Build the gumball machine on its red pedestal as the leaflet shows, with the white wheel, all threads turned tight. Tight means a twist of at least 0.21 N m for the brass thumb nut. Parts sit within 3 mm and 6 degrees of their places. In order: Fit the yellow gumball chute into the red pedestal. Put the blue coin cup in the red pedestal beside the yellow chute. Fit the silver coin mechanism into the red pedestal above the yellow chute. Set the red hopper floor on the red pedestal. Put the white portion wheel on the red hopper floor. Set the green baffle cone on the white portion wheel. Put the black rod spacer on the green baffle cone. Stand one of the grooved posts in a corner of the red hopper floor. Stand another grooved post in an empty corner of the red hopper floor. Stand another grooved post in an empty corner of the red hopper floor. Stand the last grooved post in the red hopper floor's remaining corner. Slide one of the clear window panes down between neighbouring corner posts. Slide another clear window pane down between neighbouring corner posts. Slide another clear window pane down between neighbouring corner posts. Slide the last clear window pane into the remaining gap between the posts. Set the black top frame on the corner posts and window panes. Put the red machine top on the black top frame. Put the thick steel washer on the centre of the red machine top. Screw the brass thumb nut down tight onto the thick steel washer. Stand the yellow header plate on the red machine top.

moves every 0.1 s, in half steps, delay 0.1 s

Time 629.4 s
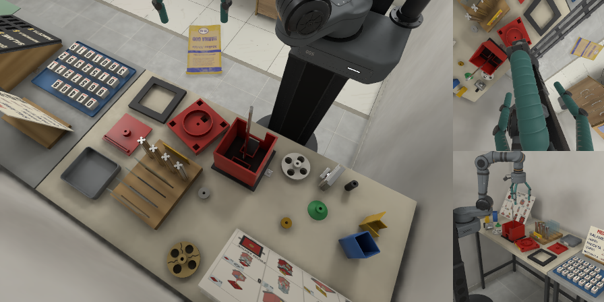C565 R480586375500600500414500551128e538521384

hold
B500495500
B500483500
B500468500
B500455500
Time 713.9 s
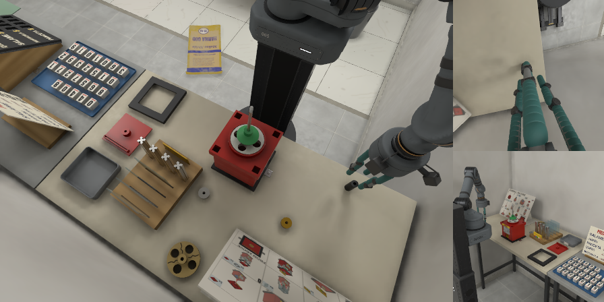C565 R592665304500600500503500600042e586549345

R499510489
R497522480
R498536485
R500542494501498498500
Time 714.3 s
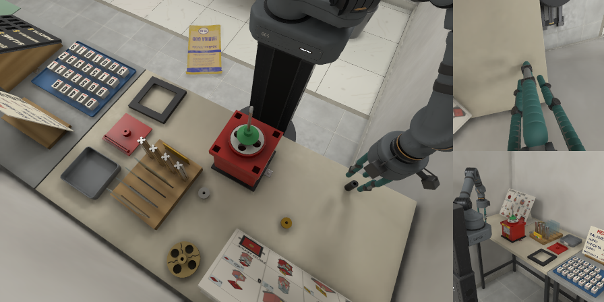C565 R591669301500600500503500600042e586553341

R502538501
R500526500
R500514500
hold
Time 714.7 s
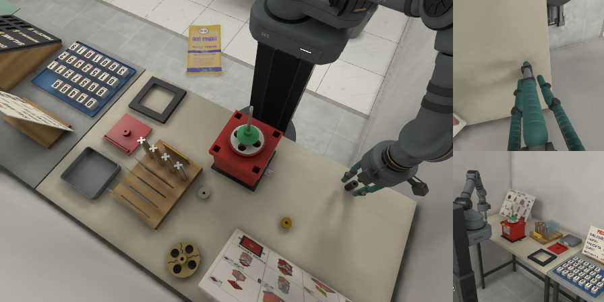C565 R591676301500600500502500600042e586557339

hold
R500498500500500500460
R500500500500500500460
R500500500500500500460
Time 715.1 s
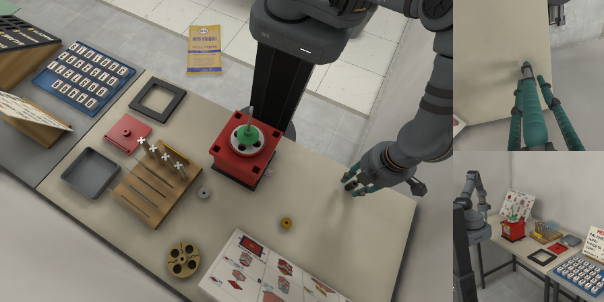C565 R591676301501600500502500600038e586557339

hold
hold
hold
hold
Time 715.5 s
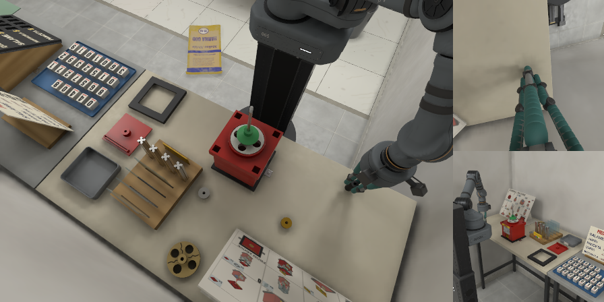C565 R591676301501600500502500600020e586557339

hold
hold
hold
R498476499
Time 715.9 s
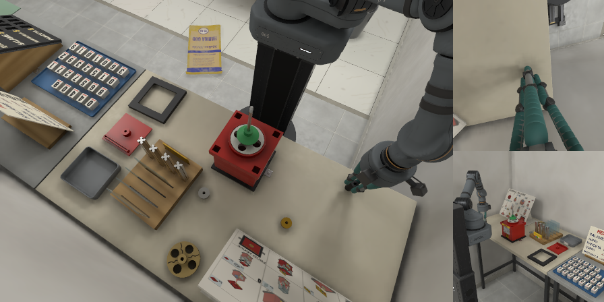C565 R591676301501600500502500600019e586557339

R494450498
R480430496
R464420494
R446418491
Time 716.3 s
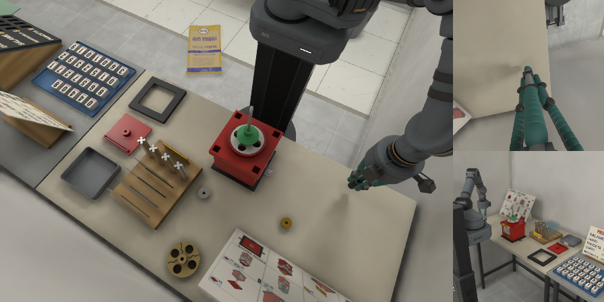C565 R589664301501600499502500600019e583547344

R436420490
R431424495
R428428498e461470526
R424430503e461472526
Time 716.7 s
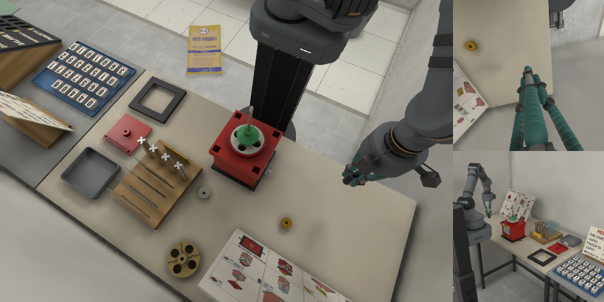C565 R574647299501600500502500600019e573538349

R423430507
R418432510
R418434512
R420436517
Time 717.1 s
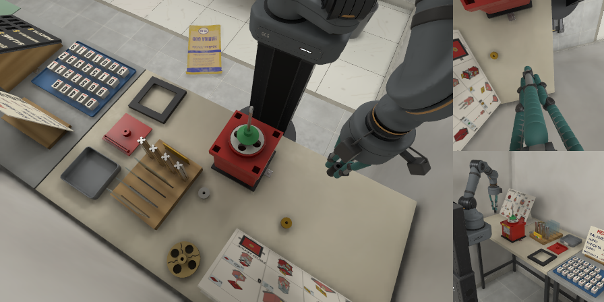C565 R557631301501600500502500600019e564531355

R423438522
R422438526
R421438530
R421440536
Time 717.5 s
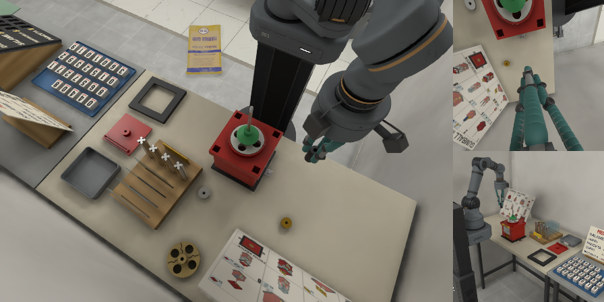C565 R540617306501600499502501600019e556527362

R422442540
R425444543
R426446548
R432452549
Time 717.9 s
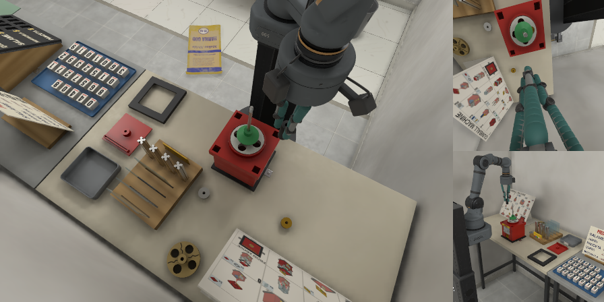C565 R523603315501600499502501600019e549523369

R440462550
R455480541
R473496530
R487502515
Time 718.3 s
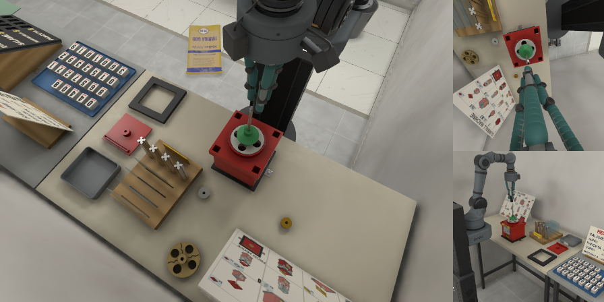C565 R511597325501600500502500600019e546522374

hold
hold
hold
hold
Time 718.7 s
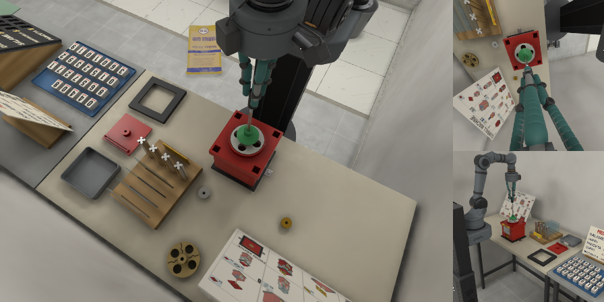C565 R510597327500600500502500600019e546522374

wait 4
R500502500498500499500
R500504500
R500508500
R501510498
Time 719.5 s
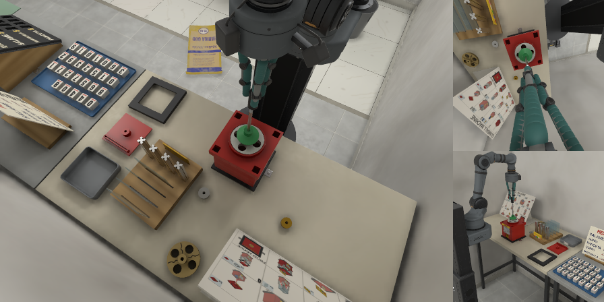C565 R510597327500600499502501600019e546522374

R501510498
R500508500
hold
hold
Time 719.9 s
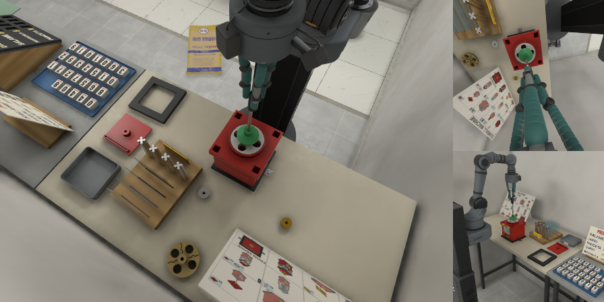C565 R510599326500600499502501600019e546522374

R500500500
R500494500
R499492502
hold
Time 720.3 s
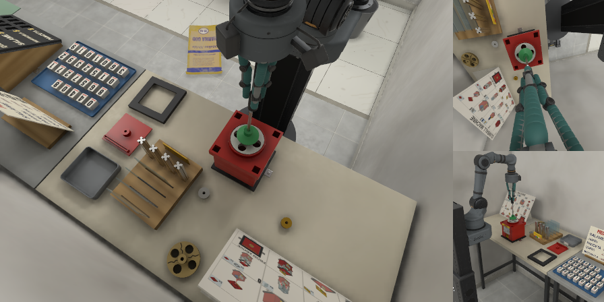C565 R510598326500600499502501600019e546522374

R502502501
R500508500
R500510500
R500508500
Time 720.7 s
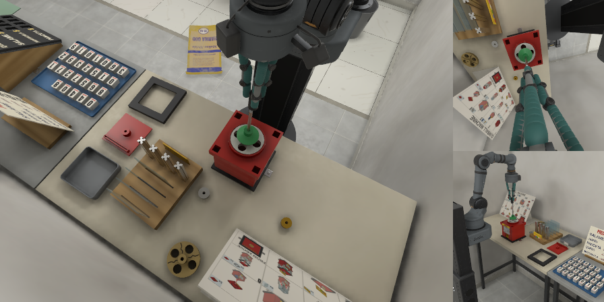C565 R510599327501600499502501600019e546522374

hold
hold
R500500500
R500494500
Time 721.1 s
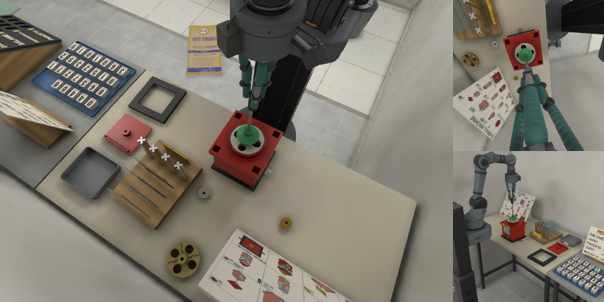C565 R510599327500600499502501600019e546522374

R499492498
hold
R499502498
R499508498
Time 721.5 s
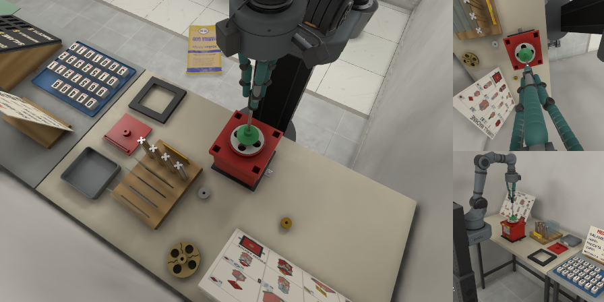C565 R510598326500600499502501600019e546522374

R500510500
R500508500
hold
hold
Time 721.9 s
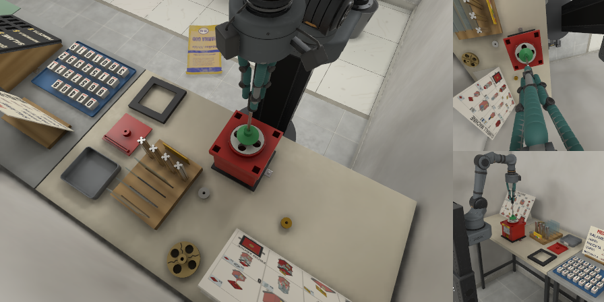C565 R510599326500600499502501600019e546522374

R500500500
R500494500
R502492501
R504496501
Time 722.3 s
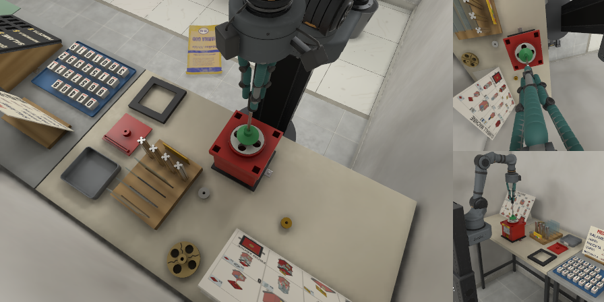C565 R510598326500600499502501600019e546522374

R504502501
R502506501
R500508500
R498508499
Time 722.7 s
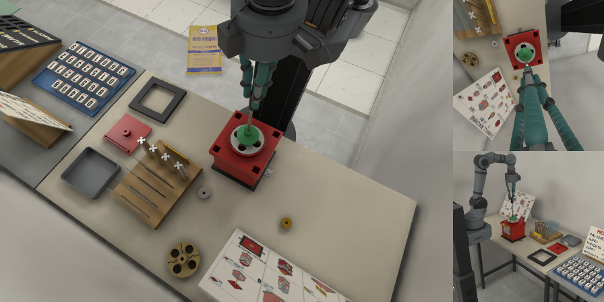C565 R511598326501600499502501600019e546522374

R498506499
hold
hold
R499500498
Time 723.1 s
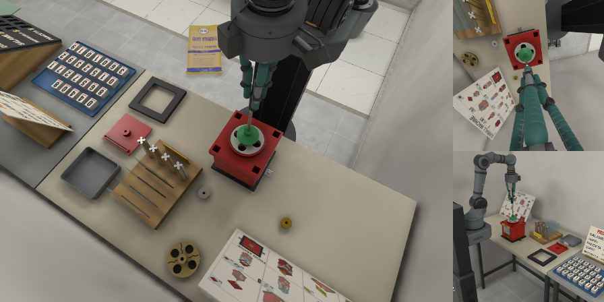C565 R511599326501600499502501600019e546522374

R498494499
R496492501
R495496503
R497502503
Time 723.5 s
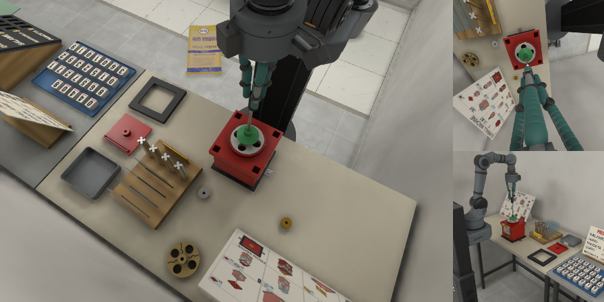C565 R510598326500600499502501600019e546522374

R498506501
R500508500
R500510500
hold
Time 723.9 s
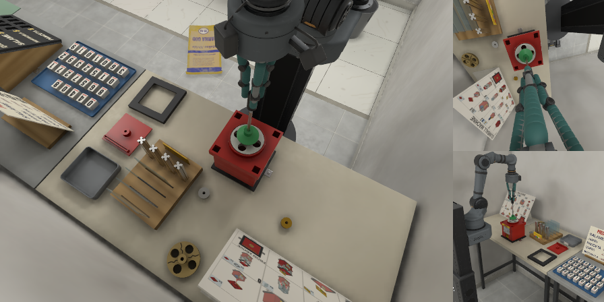C565 R510599327501600499502501600019e546522374

hold
hold
R502510501
R502520501
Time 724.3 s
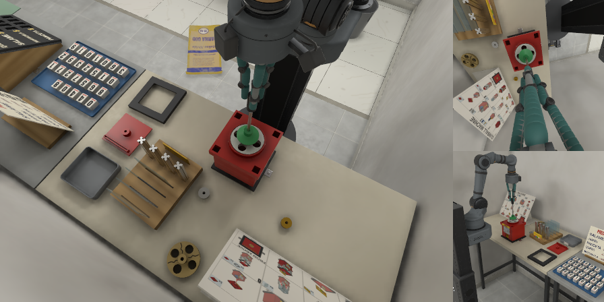C565 R509600327500600499502501600019e546522374

R501518498
R501510498
R500506500
R500506500
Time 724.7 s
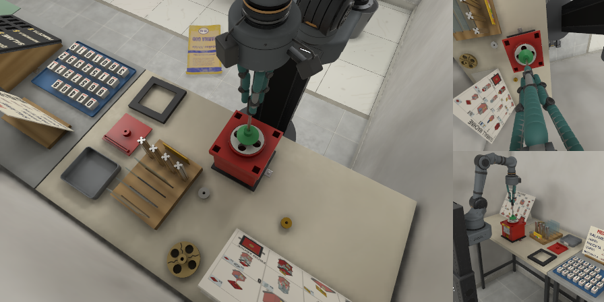C565 R510603327501600499502500600019e546522374

R500506500
hold
hold
R499506502
R499504502500498500500
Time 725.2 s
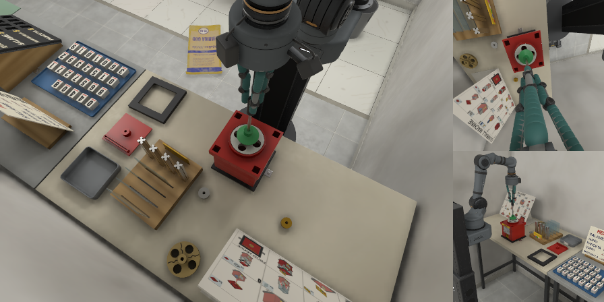C565 R510603327500600499502501600019e546522374

R499504502500488500500
R498504501502480501500
R496504499502496501500
R499502496501514498500
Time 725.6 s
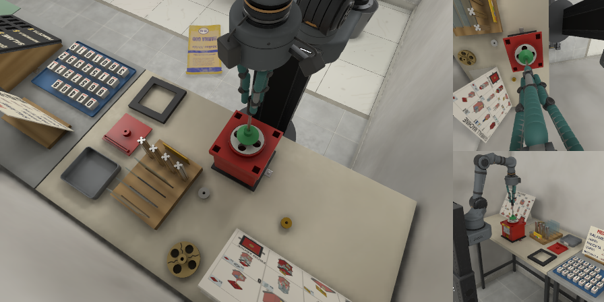C565 R509604327500600500495500600019e546522374

R501500496500502500500
R502500499498484501500
R504500499498496499500
R504500501500516500500
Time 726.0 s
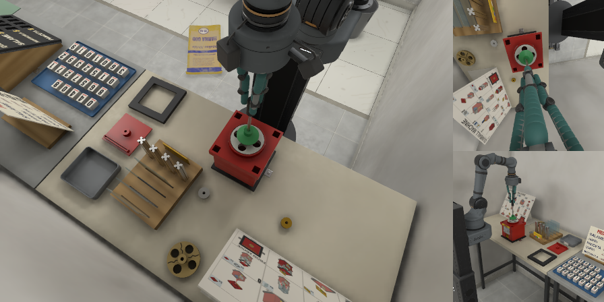C565 R510604327500600499493501600019e546522374

R502500501500504500500
R499500502500486500500
R499502502501498498500
R498504499501516498500
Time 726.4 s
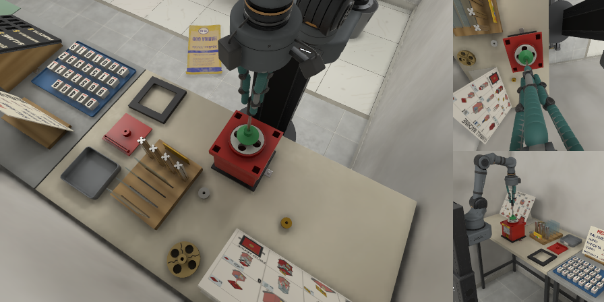C565 R510604327500600499493501600019e546522374

R499504498500516500500
hold
hold
hold
